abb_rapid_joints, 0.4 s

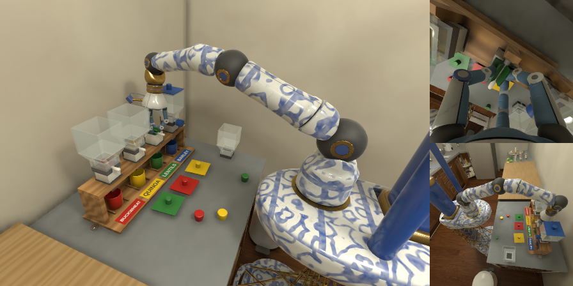R joints 4 62 -22 44 28 79 70, 681 -90 192, 0 14 -99, -2 -99 -14, 10, tips 0 -17 144, 6 10 141, -5 10 141. Torso joints 577. Base. Camera 209 567 609, 27 -82 -51, -93 -35 7
MoveAbsJ [3.5,62.3,-21.9,43.8,27.8,79.4,70.4], vmax, fine, tool0;
g_MoveTo 10.3;
Set_thumb [0.0,-17.0,143.8];
Set_index [5.8,9.6,140.6];
Set_middle [-5.5,9.8,140.5];
Set_torso [576.6];
Set_base [0.0,0.0,0.0];

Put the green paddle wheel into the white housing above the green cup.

MoveAbsJ [3.7,62.2,-22.0,43.2,27.7,80.1,70.6], vmax, fine, tool0;
g_MoveTo 49.4;
Set_thumb [0.0,-33.0,147.3];
Set_index [29.0,17.9,147.8];
Set_middle [-28.9,18.1,147.8];
